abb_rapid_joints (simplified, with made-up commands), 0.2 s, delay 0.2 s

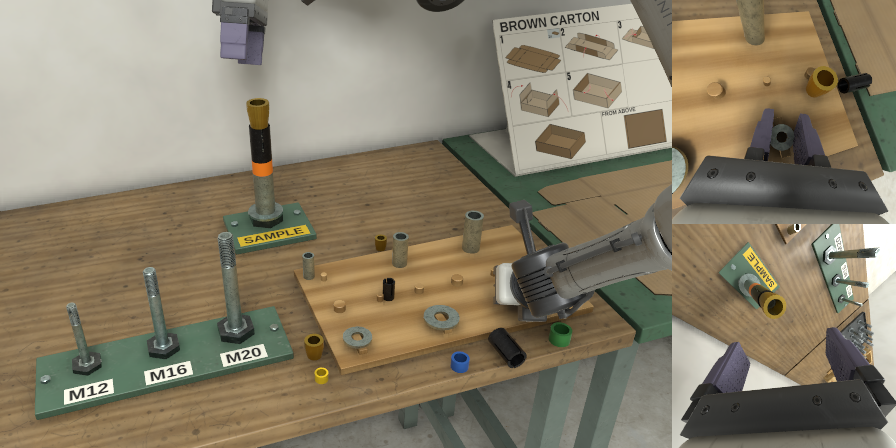R joints 31 10 -41 91 49 -94 31, 481 -1 301, -8 41 -91, -25 87 41, 94. L joints -43 17 -28 88 80 -22 67, 2 73 35, 24 -70 -67, -94 -33 0, 27. Torso joints 653. Base. Camera -68 915 672, 33 -77 -55, -92 -39 -1
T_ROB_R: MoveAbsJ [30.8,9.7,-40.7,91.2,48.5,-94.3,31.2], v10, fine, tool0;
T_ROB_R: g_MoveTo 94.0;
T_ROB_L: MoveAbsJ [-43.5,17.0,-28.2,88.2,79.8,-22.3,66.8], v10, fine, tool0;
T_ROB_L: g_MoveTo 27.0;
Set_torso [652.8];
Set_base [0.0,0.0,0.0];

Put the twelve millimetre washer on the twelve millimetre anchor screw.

T_ROB_L: MoveAbsJ [-48.3,20.2,-23.7,101.8,66.1,-26.7,83.8], v300, fine, tool0;
T_ROB_L: g_MoveTo 19.2;
